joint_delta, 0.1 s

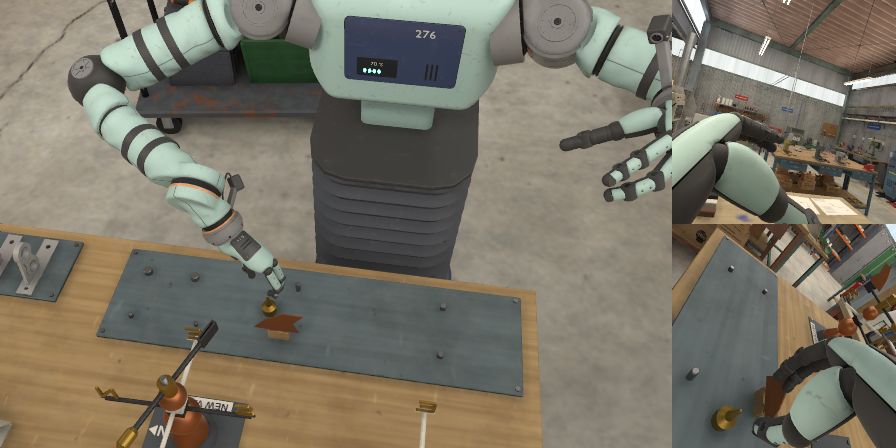R joints 36 69 -45 122 90 -58 8, 398 -186 106, 0 1 -100, 48 88 1, 37, tips 13 15 104, 20 65 105, 5 64 106. L joints 54 77 -10 115 87 -43 93, 505 196 565, 34 -89 -29, -88 -20 -42, 81, tips 13 10 103, 18 -89 104, 3 -89 105. Torso joints 283. Base. Camera 943 23 997, -61 -9 -79, -15 99 0

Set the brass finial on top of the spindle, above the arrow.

R492472476453549503356501t500501500i500500500m500500500 B500500500
